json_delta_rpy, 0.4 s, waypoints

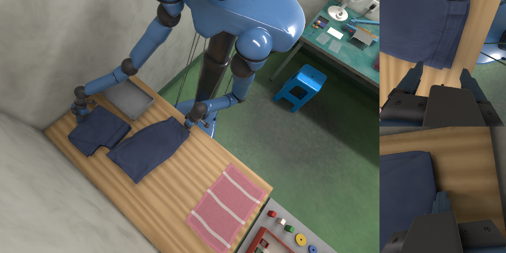R 719 -437 28, 59 6 -81, 10 -99 0, 0. L 304 130 93, 20 -10 -97, -98 -1 -20, 80. Base. Camera 672 341 1178, -32 -18 -93, -64 77 8

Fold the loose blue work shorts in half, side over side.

{"right": {"position": {"x": 0.4, "y": 2.4, "z": 0.1}, "rotation": {"roll": 0.1, "pitch": 0.0, "yaw": 0.0}}, "left": {"position": {"x": 0.0, "y": 0.1, "z": 0.0}}}
